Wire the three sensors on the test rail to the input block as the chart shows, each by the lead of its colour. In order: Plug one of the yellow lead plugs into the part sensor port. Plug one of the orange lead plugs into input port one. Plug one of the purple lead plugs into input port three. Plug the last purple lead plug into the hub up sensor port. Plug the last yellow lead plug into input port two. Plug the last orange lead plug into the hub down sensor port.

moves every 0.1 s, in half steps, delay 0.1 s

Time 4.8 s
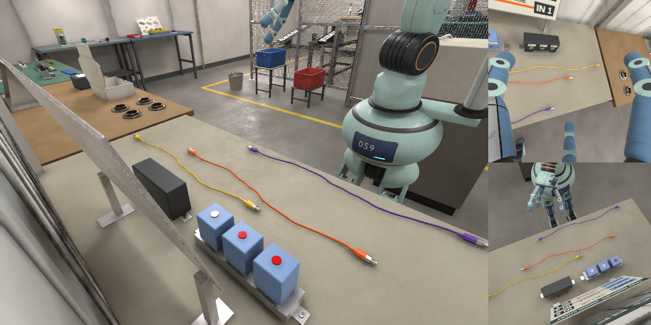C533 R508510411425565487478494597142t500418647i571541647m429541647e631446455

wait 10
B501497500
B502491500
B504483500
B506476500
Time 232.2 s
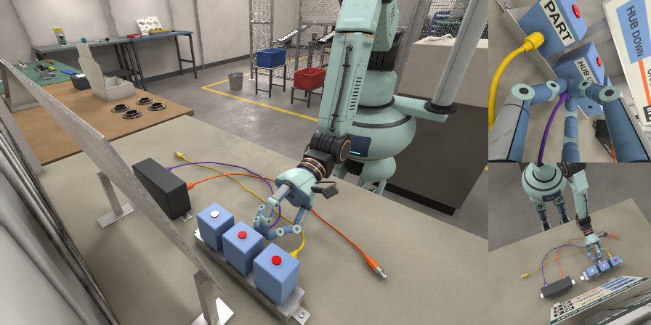C533 R509597333435535432425453547007t500487645i505503642m488510646e564493401

Rt500506497i500500499m506493496
Rt500507497i498499499m508492495
Rt500508496i496498498m509491494
Rt500509495i495497497m511490493
Rt500510495i495497497m512489493
hold
R496500500500492500500
R494500500500486500500
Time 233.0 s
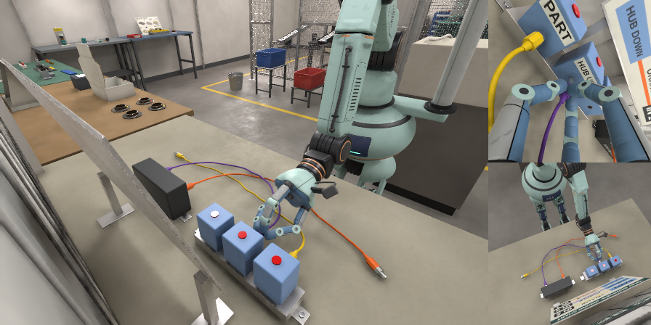C533 R509597333437535431424453546005t500488645i504502642m489510646e564494402

R494500500500490500500
R497500497500498500500
R502500493500514500500t500510495m511488493
R506502489500528500500t500506498i497499499m507493495
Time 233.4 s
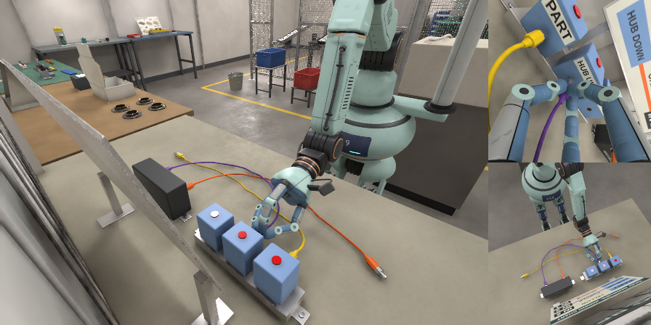C533 R508597332437535431424453546000t500491644i503502641m493505644e563494402

R508502493500522500500t500507497i495498497m509494494
Rt500499502i504503505m500500502
R498500501500500500500t500500502i504502505
R498500501500498500500t500501502i503501504m501500502
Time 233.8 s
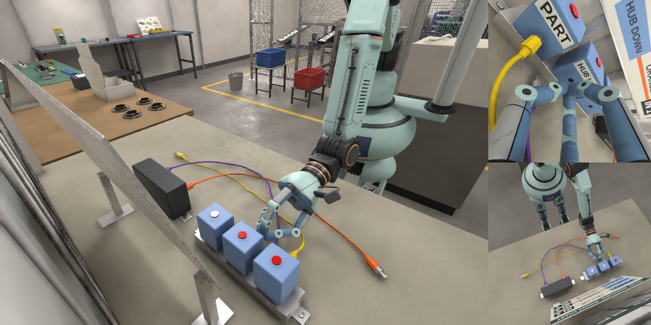C533 R509597331430534437429453553001t500490645i505503644m492504645e567494399

Rt500503501i498499502m503499501
Rt500505500i496498500m504498500
Rt500503499i497499499m503498499
Rt500508496i491494494m510494494
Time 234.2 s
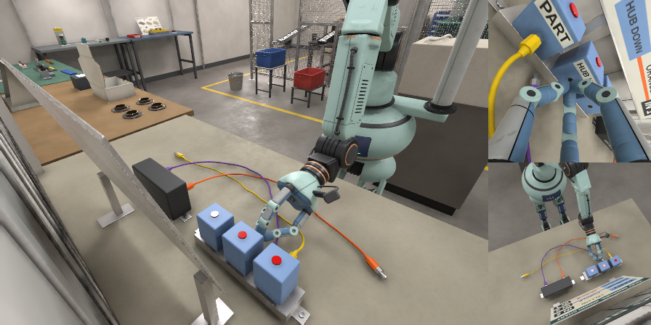C533 R509597332431534436429453552000t500492647i507504648m493504648e566494399

Rt500505497i494496496m506496496
Ri495497497m505497497
R503498503501500497500t500500499i499500498m501500498
R507496508505500496500t500492500i507504500m494504500
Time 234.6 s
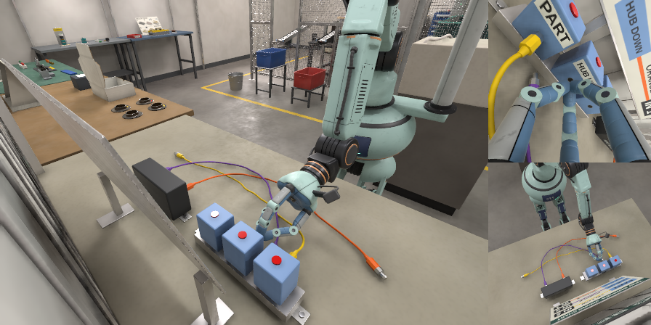C533 R509597332431535436429453552000t500493647i506504647m493504647e567494399

R513492512508500493500t500488500i511506500m490506500
R517488517509500490500t500489500m490506500
R521486522512500487500
R523484521513500484500
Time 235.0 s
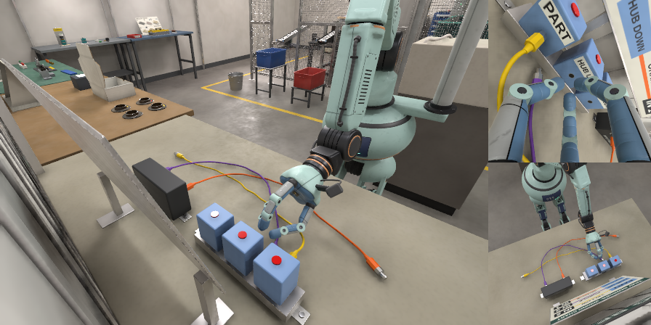C533 R512596335433542439426455549021t500481647i516509647m484509646e569487403

R522486519511500485500
R520488518510500487500
R513490512510500492500
R507494508507500495500
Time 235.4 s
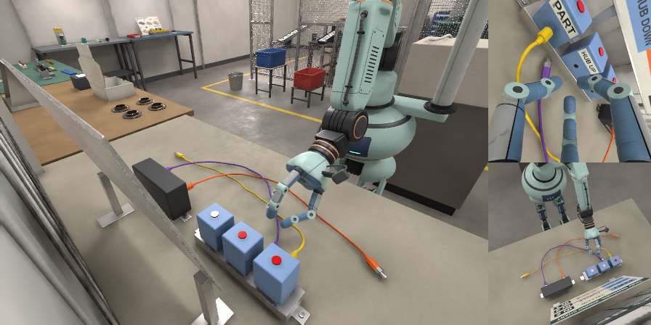C533 R517593339438554443421458545025t500480646i517510647m482510646e572480408

hold
R501500502
hold
R500500500
hold
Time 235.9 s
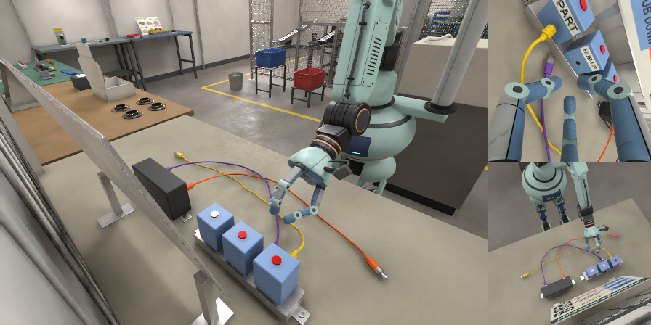C533 R518593340439556444421458545025t500480646i517510647m482510646e573479408

R498504501500494500500
R496506501500486500500
R497510503499476498500
R496514506499466498500
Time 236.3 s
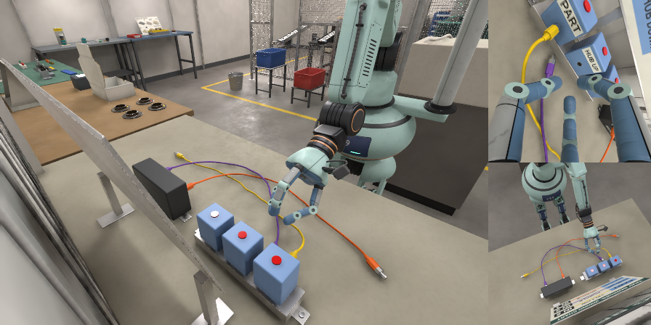C533 R517594340445556438417458537025t500480646i517510647m482510646e570479410

R494520507500458500500
R494522507500454500500
R496520506500456500500
R496516506499462498500
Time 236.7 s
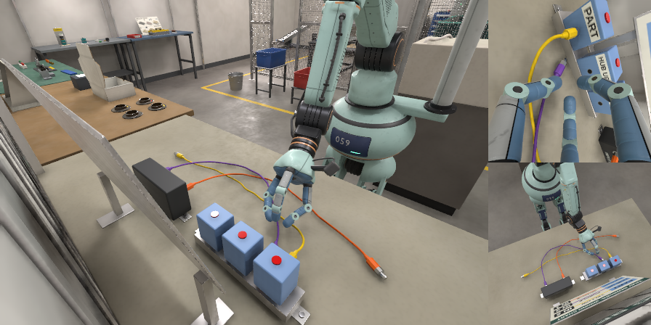C533 R517598341466556424410458509025t500480646i517510647m482511646e560483414

R498512505499472498500
R497506503500482500500
R501504502500490500500
hold
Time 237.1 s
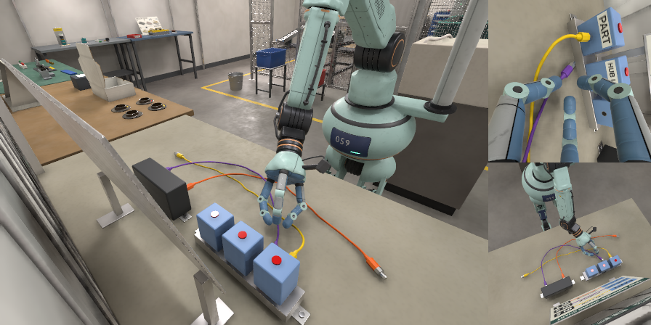C533 R517600342479556420409459495025t500480646i517510647m482511646e556485416

hold
hold
R497502493
R494506485
R492510475
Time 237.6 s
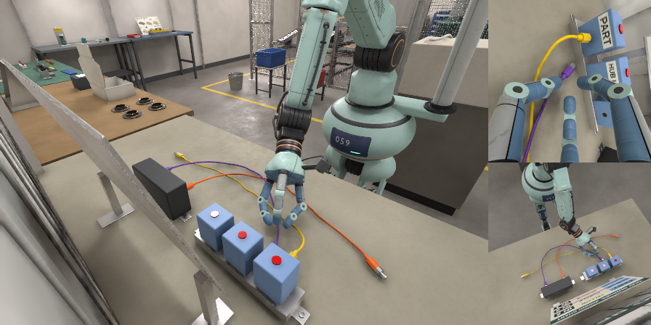C533 R517600341479556420409459496025t500480646i517510647m482511646e555486415

R491514467500502500500
R490518463
R491518467501502502500
R493520477
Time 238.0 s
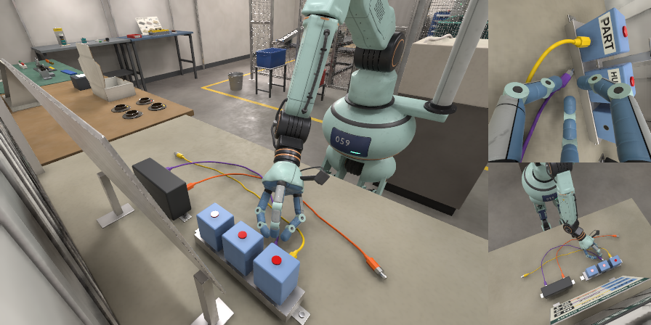C533 R515604334478556420409459496025t500480646i517510647m482511646e555491411

R497518486
R499516492
R499512496t500504501i495497500m503498501
hold
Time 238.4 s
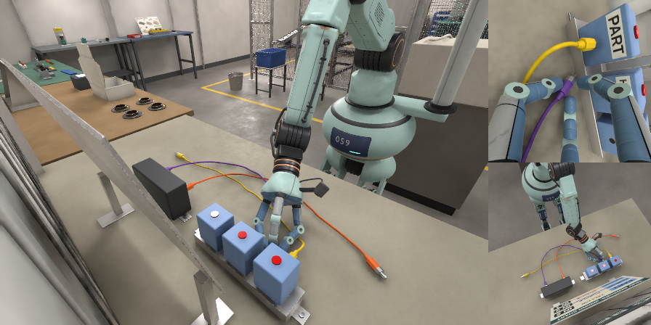C533 R514607331477556420409458497021t500483645i517510647m484511646e554494409

R499510498m502497501
R499510498t500501500i496498498m502496499
Rt500504498i492496496m507493496
Rt500503499i494496497m506493497
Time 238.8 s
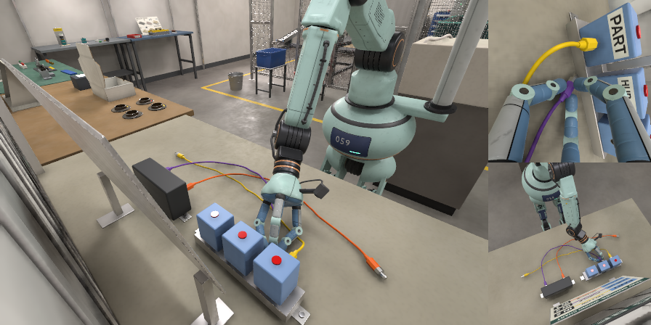C533 R514607331477556420409458497013t500487646i511507646m487511647e554494409

R498510501
Rm505493497
hold
Ri499500500m503494498
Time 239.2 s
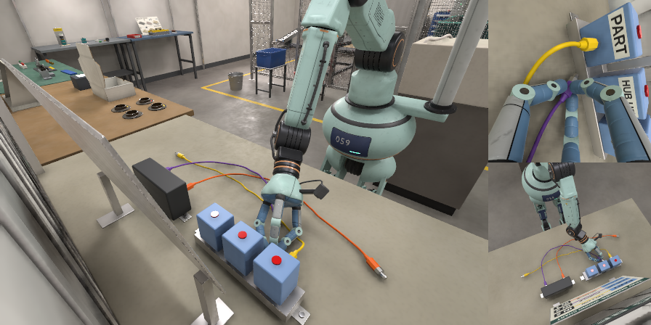C533 R514607331477555420409458497009t500488645i508504644m488511647e554494409

Rt500501500i500501500
R498506501i501501500m502495498
R498504501t500500501i502501501m501495499
R500500500502500499500t500499501
R500496500m501496499
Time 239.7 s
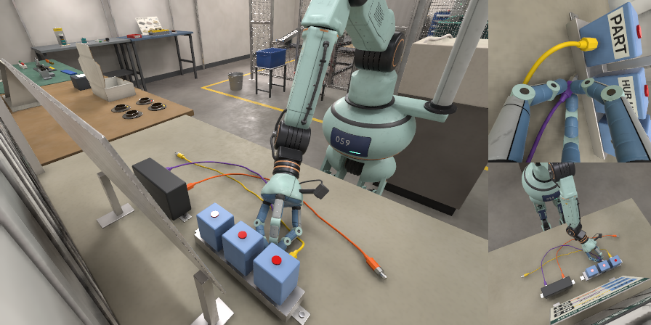C533 R514607331477556420409458497011t500488646i509505645m487511647e554494409

R500492500
R500488500
R500484500
R500482500i501501501
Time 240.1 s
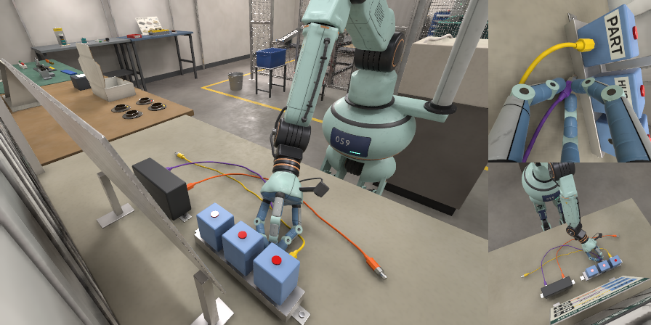C533 R514605331478556420409459496012t500485647i509506645m486510647e555492410

R500480500
R500480500m501497499
R500482500
R500486500
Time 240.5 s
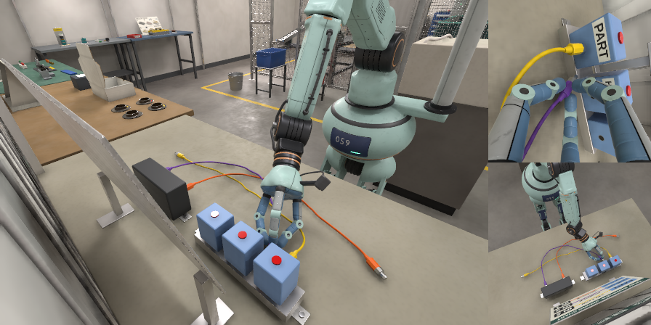C533 R514601331477556420409458497013t500485647i510506646m486509647e556489411

R500494500
Rm502498499
hold
hold
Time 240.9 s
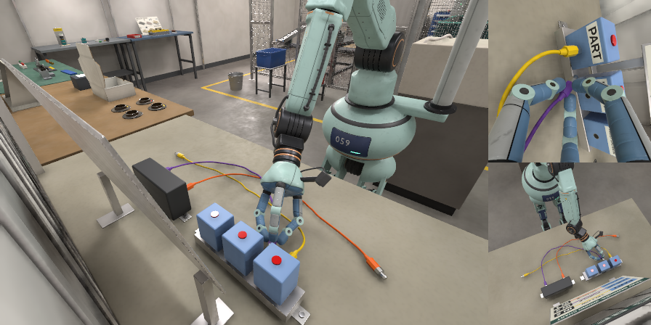C533 R514599331477556420409459496013t500485647i510506646m486509647e557488412

R507492508500504500500t500504498i497498498m505496497
R514482518500508500500
R522470530500514500500m505496498
R527466537500522500500
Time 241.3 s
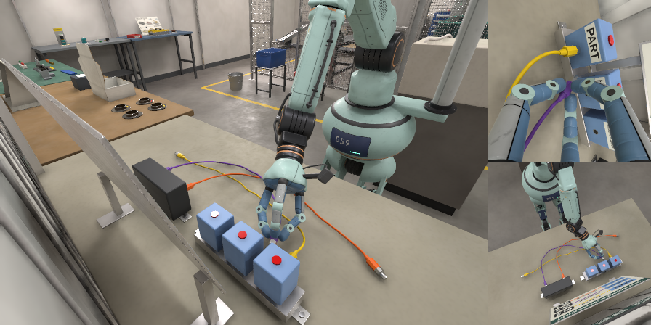C533 R516597333474556421409459500011t500486646i508505645m487510646e560483413

R522472534498532501500
R512486525498538501500
R495504510498538501500
R481516496498534501500
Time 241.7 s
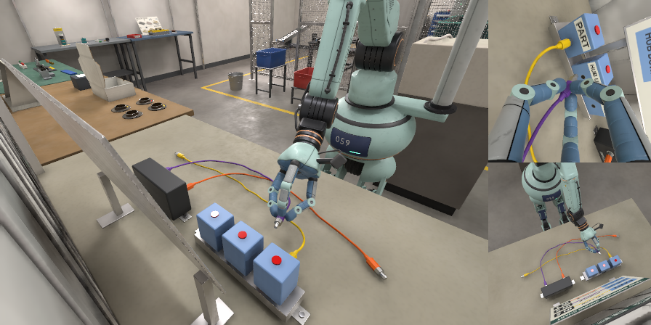C533 R519592340456555429412459522010t500486646i508504644m487510647e567478413

R475524486500526500500t500504498i499499500m504494497
R478524481500516500500m505494497
R483516483501508502500t500504499m504494497
R489508487501504502500t500503499i501500500m503495498
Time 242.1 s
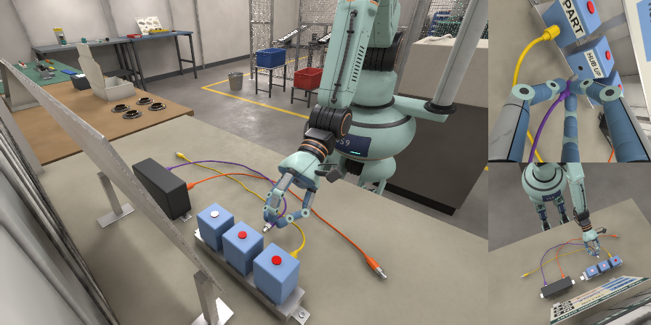C533 R514596337445555437417459537009t500486646i507504644m487510647e567483408

R495502493
R499502498m503495498
hold
hold
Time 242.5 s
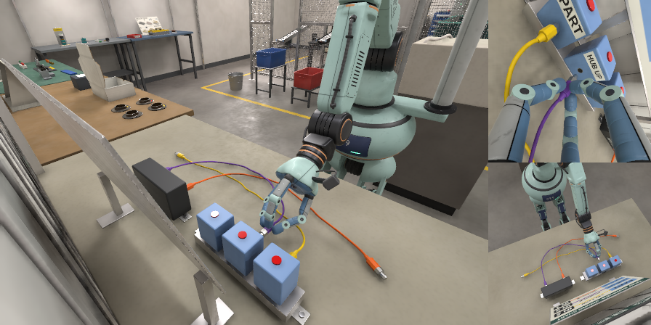C533 R513597336444555438417458537010t500486647i508504644m487509647e567484407

hold
R497500497500502500500
R493500494
R492500490501502497500
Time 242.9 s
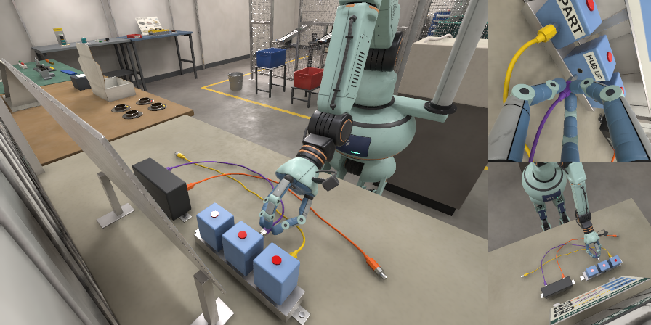C533 R512597335444555438418458538010t500486647i508504644m487509647e567484407

R489500489501504497500
R489500489
R490500491
R493500494
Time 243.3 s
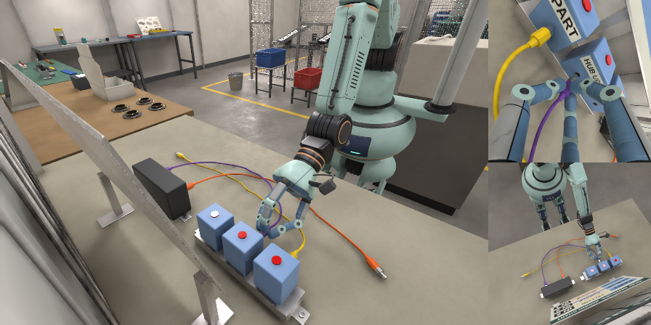C533 R510597333443555439418459539010t500486647i508504644m487509647e567485406

R497500497
hold
R497500499
hold
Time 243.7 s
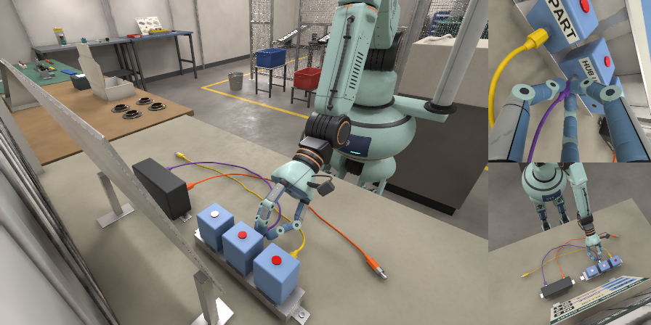C533 R509597333443556439418459539010t500486647i508504644m487509647e566486406

hold
R500500500494500507500t500504498i499500500m503494498
R500502500489500511500t500506498i497499499m505493497
R500504500486502514500t500506497m506493496
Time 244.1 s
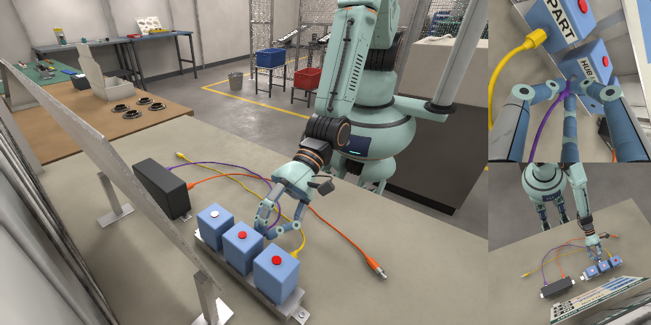C533 R509597333441551437419457541010t500486647i507504644m486508647e566487405

R503504501483500517500
R503502501483500517500t500506497i498499499m507493496
R500502500486500514500i499500499m506493496
R500502500490500508500
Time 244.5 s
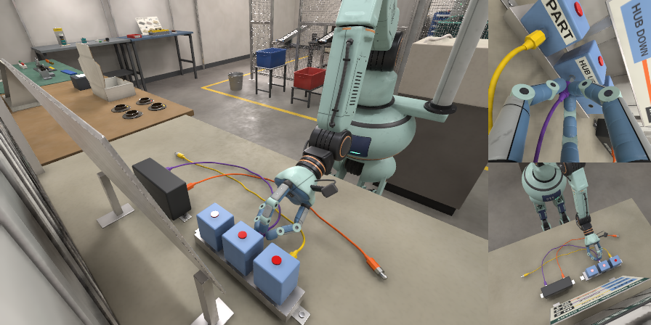C533 R510597333436535432425453547008t500486646i505503643m487508647e565493401

R497502499
hold
Ri500499500m507493496
Rt500507497i498498499m509492495
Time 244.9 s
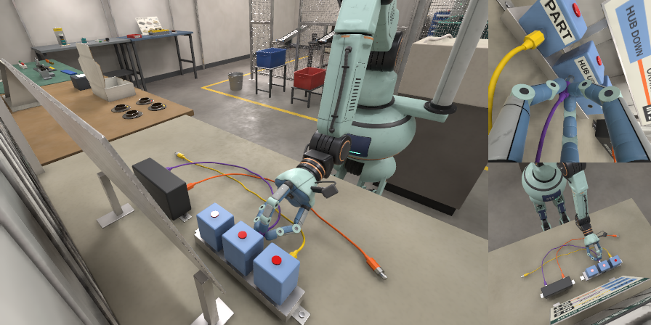C533 R509597333435534432425453547007t500486646i504502642m487508646e564494401

Rt500508496i497498498m510491494
Rt500510495i495497497m512491493
Rt500511495i495497497m513490492
Ri494497496m514489491
R496500500500492500500t500511495
R494500500500486500500
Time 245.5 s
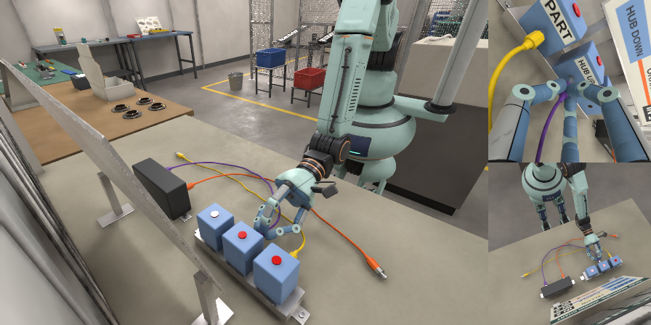C533 R509597333436534431425453546005t500487646i503502642m488509646e563494402

R494500502500490500500i495497497m513488492
R498500501500498500500i497498498m509495495
R504500494500514500500t500508496i495497497m511495494
R505500492500522500500t500501502i504502506m501502503
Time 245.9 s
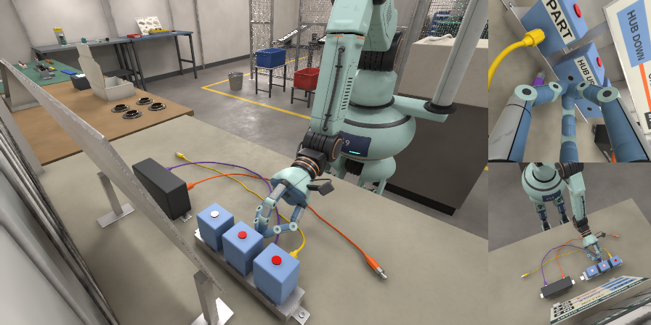C533 R509597333437534430424453545000t500491645i502502641m491503644e563494402

R504500494500516500500t500501502
R502500499t500503501i503501504m502500501
Rt500506500i498499501m505497500
R500500500m505497500
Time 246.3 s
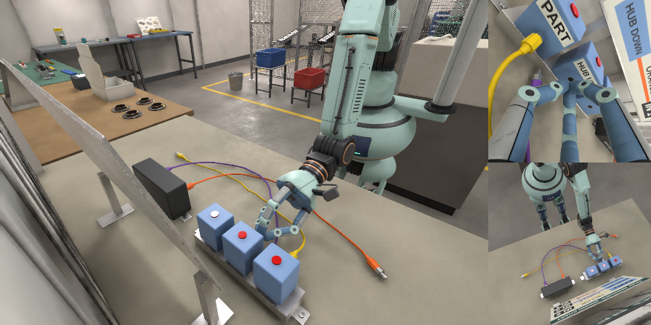C533 R509597332432534435427453550001t500491647i506504647m492505647e566494400

Rt500504498i497498498m504498498
Rt500506497i494495497m506496497
Ri494496497
R501498502502500499500t500504498i496497498m504498498
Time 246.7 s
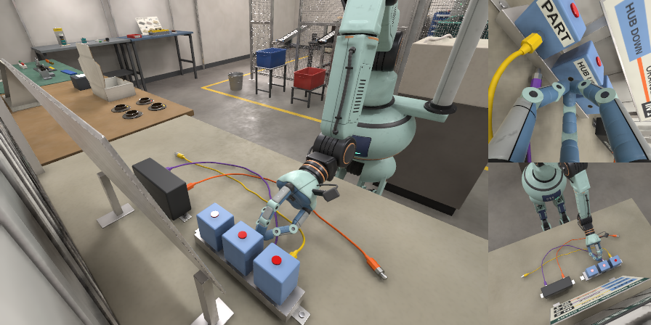C533 R509597332432534435427453550000t500493648i506504647m493504648e566494400

R504496505503500497500t500496499i503501499m498502499
R510494509506500493500t500489499i510505499m492505499
R514492514509500490500t500488499i512506499m490506499
R518486519511500489500
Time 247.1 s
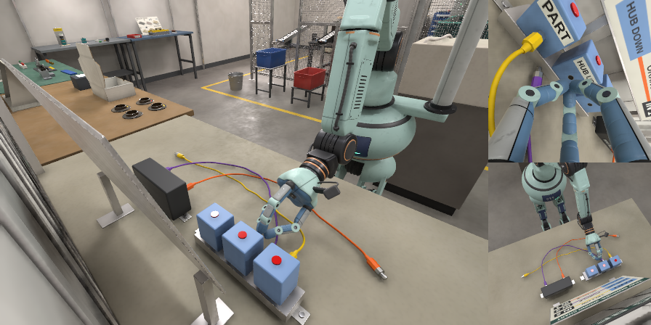C533 R511597334434539436426454549010t500486647i510506646m489506647e567490402

R521484522512500487500
R521486522514500486500
R520488518514500486500
R516490513511500489500
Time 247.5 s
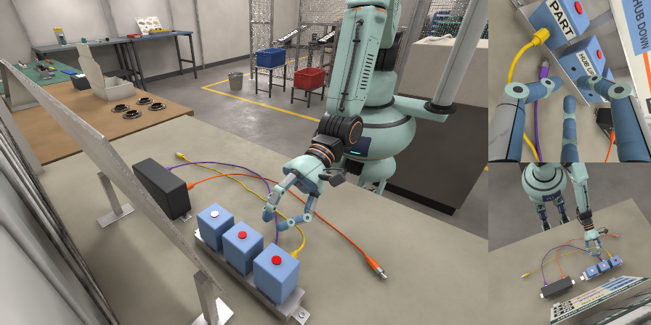C533 R516593339438552441421457544025t500480647i518510646m482510647e571481407

R511494511506500493500
R507496506503500497500
hold
hold
